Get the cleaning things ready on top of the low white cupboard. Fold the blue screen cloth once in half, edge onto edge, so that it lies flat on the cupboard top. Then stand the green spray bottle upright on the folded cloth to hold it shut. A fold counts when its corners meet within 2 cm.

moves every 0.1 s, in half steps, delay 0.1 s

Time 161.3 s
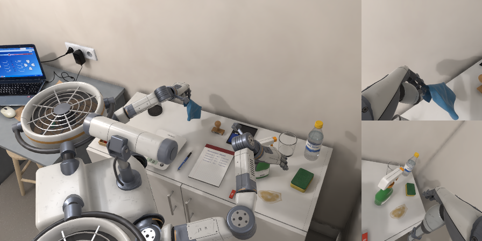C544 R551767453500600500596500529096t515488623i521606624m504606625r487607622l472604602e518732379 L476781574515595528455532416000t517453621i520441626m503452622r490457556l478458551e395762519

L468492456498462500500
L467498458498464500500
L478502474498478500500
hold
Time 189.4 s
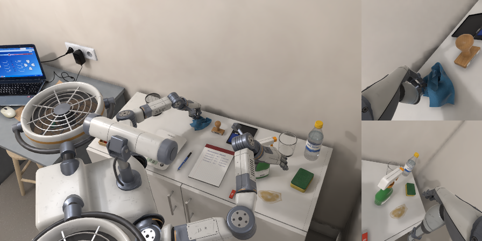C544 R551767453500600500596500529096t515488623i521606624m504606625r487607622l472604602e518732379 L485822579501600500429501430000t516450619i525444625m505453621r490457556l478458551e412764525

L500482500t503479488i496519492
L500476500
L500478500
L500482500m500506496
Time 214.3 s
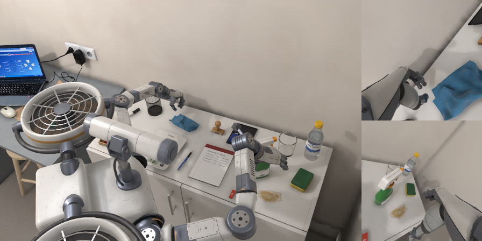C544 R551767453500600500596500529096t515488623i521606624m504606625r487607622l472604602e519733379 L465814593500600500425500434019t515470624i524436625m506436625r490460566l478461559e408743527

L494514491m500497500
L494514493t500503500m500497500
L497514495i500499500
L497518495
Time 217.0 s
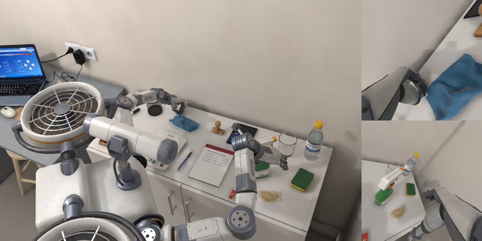C544 R551768453500600500596500529096t515488623i521606624m504606625r487607622l472604602e519733379 L466823592501600501423501436000t516454622i523445623m506446623r490460564l479460557e411746528

Lt499509503i501499502m500497502r500500502l500500502
Lr500499503l500500502
L500500500t499508502
L500496500t500506501i500498500r500500502l500500501
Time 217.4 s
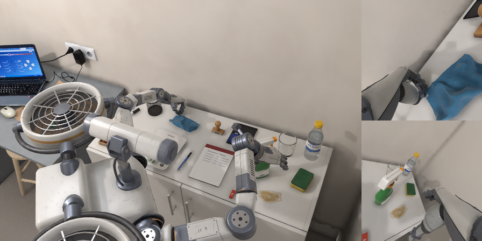C544 R551767453500600500596500529096t515488623i521606624m504606625r487607622l472604602e519733379 L466822592501600501423501436000t515459624i524445625m506444625r490459565l479460558e411746528

L500490500t500508501i500495500m500497500
L500482500t500505500i500496500l500501501
L498480498t500504500i500495500m500495500
L492486493500496500500
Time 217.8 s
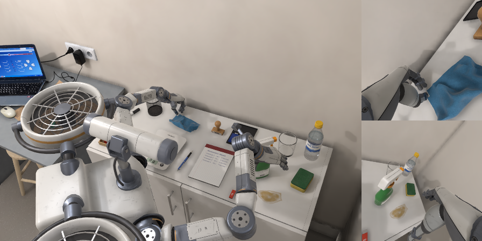C544 R551767453500600500596500529096t515488623i521606624m504606625r487607622l472604602e519733379 L466820592501600501423501436011t515467625i524440625m506441625r491460566l478461559e410745528

L489494486500492498500t500503500i500497500m500497500
L491500488t500502500m500498500
L497504496
L500508500
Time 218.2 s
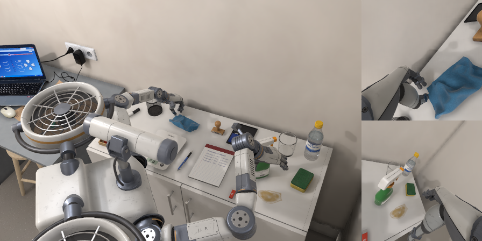C544 R551767453500600500596500529096t515488623i521606624m504606625r487607622l472604602e519733379 L464819590502600501425502434018t515470624i524437625m506437625r491460566l478461559e406742527

L500512500
L500516500
L500518500
L500516500
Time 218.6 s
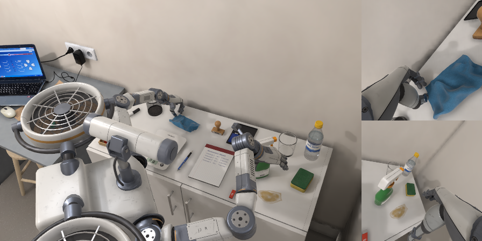C544 R551767453500600500596500529096t515488623i521606624m504606625r487607622l472604602e519733379 L464822590501600500425501434018t515470624i524437625m506437625r491460566l478461559e407743527

L500510500
L500510500
L500510500500500502500
hold
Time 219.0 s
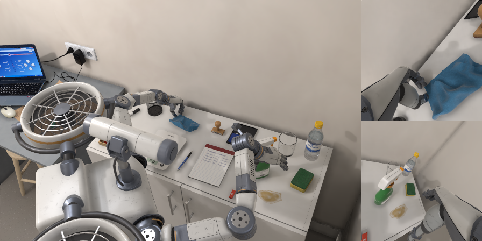C544 R551767453500600500596500529096t515488623i521606624m504606625r487607622l472604602e519733379 L464822590502600501425502433018t516470624i524437625m506437625r491460566l478461559e408744527

hold
L500510500t499499500
L502510502t500493498i499503499m500503499r500500499
Lt501483495i499508498m500508497r499500497l501500498
L505510503t502481493i499510497m499509496
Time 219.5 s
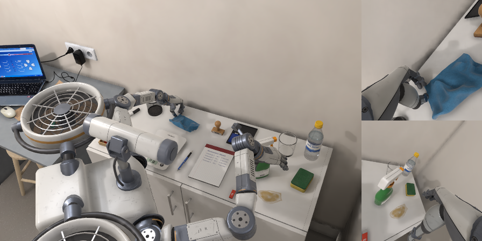C544 R551767453500600500596500529096t515488623i521606624m504606625r487607622l472604602e519733379 L464822590501600501426501433016t515468624i524437625m506437625r491460566l478461559e408744527

L505508503502500498500t503476490i498513496m499511495r500500497l501500497
Lt503479490i498512495m499510495r500500497
L500506500t503480490l501500498
Lt504481490i498513495m500507497r500500497l500499498
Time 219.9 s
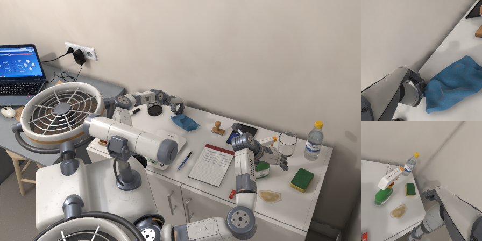C544 R551767453500600500596500529096t515488623i521606624m504606625r487607622l472604602e519733379 L465823591502600502426503433000t515454620i523443624m505448621r490460562l479461556e409745527

Lt503483491m500506498l500500498
Lt503485493i498511496r500499497l500500498
Lt502488495i498509497m500504499r500499497l500499498
L502502498t502491497i498508498m500503500l500499498
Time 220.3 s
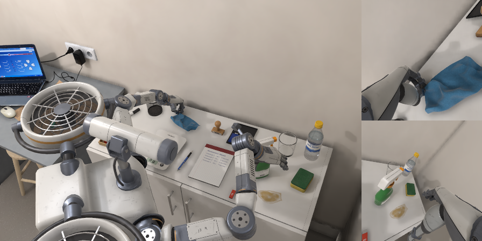C544 R551767453500600500596500529096t515488623i521606624m504606625r487607622l472604602e519733379 L465823591502600502426503433000t515453620i524444624m505448621r490460559l479461554e409745527

L502496498t502492497i498507498m500502500
L502492498t501497499i498505498m500501500r500500501l501501501
L500490500t501507502i499498500m501494502r500499504l500500503
L500488500t500515504i500494501m501491503r500501505l500501504
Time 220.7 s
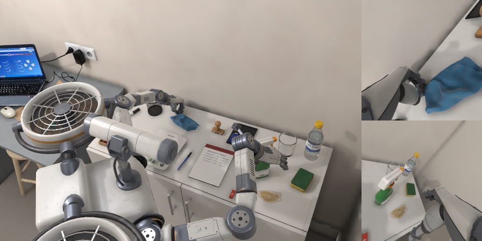C544 R551768453500600500596500529096t515488623i521606624m504606625r487607622l472604602e519733379 L465822591502600501426502433000t515453621i524444625m505447623r490459557l479460552e408744527

L500486500t500517504i500492501m501490502l500501506
L498480502i500493501m500493501r500500502
L495474505t500507500i500495500m500495500r500500502
L493472506i500497500m500496500r500500502
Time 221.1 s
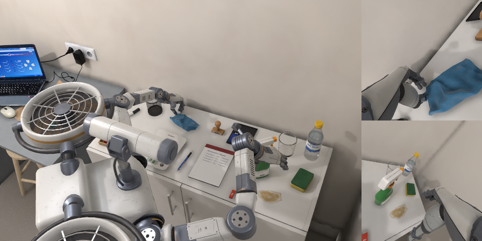C544 R551767453500600500596500529096t515488623i521606624m504606625r487607622l472604602e519733379 L465819591502600502425502433017t515469625i524437625m506437625r490460562l478461558e407743527

L493476506r500500502
L495484503t500501500r500500502
L498494502
hold
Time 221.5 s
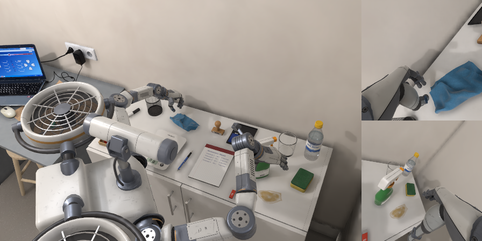C544 R551767453500600500596500529096t515488623i521606624m504606625r487607622l472604602e519733379 L464814592502600502425503433024t515472624i524434625m506433625r490460565l479461559e406741526

hold
L503500495498490500500t500502500i500497500m500498500
L504498491498480500500t500505500i500495500m500496500
L506496489500470500500m500496500
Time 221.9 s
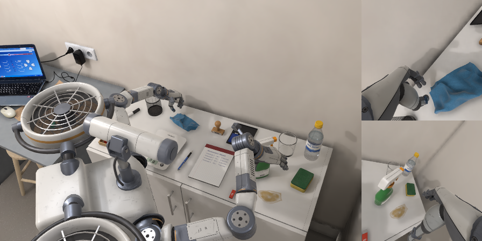C544 R551767453500600500596500529096t515488623i521606624m504606625r487607622l472604602e519733379 L464814592501600501429502430026t515474624i524432625m506432625r490460565l479461559e406741526

L508496488500464500500t500505500i500495500m500495500
L509496486498462500500i500497500
L507494486498462500500t500504500i500496500m500495500e496504501
L508494488500460500500m500497500
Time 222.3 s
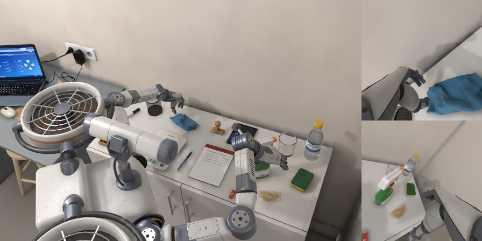C544 R551767453500600500596500529096t515488623i521606624m504606625r487607622l472604602e519733379 L465813589500600500449500414037t515479624i524427626m507427625r490460565l479461559e404739526

L510496488500460498500t500505500i500496500m500496500
L508498488500462500500
L508498488500462500500t500504500i500496500m500496500
L508500490500460498500
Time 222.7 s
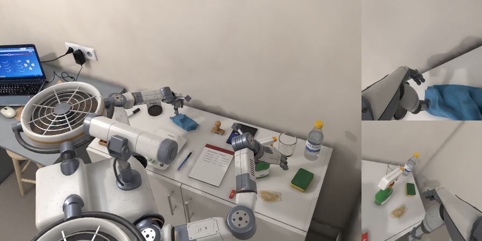C544 R551767453500600500596500529096t515488623i521606624m504606625r487607622l472604602e519733379 L467812586500600501476501403046t515484624i524423626m507423625r490460565l479461559e405741526

L509504492500460498500t500504500i500496500m500496500
L509504492500462500500
L509504492500462500500t501504500i500496500m500496500
L509504492500462500500
